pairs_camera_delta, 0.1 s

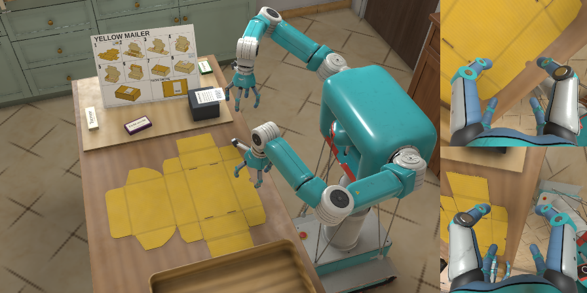R 82 -168 1726, -6 80 60, 93 26 -25, 95, tips 0 -56 123, 53 0 123, 0 53 123, -53 0 123. L 109 89 1577, -14 58 80, -27 -80 53, 95, tips 0 56 123, 52 0 123, 0 -52 123, -52 0 123. Base. Camera 1329, -2 -68 -73

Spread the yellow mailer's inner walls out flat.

R: position x=-38 y=+16 z=-13 rotation rx=-2.4 ry=-19.1 rz=-10.9 grip=-9 thumb thumb_x=+0 thumb_y=+6 thumb_z=+0 index index_x=-4 index_y=+0 index_z=+0 middle middle_x=+0 middle_y=-4 middle_z=+0 ring ring_x=+4 ring_y=+0 ring_z=+0 | L: position x=-26 y=+15 z=-29 rotation rx=+2.8 ry=-2.8 rz=+2.5 grip=-8 thumb thumb_x=+0 thumb_y=-6 thumb_z=+0 index index_x=-3 index_y=+0 index_z=+0 middle middle_x=+0 middle_y=+3 middle_z=+0 ring ring_x=+3 ring_y=+0 ring_z=+0 | base forward=+0 left=+0 turn_left=+0.0
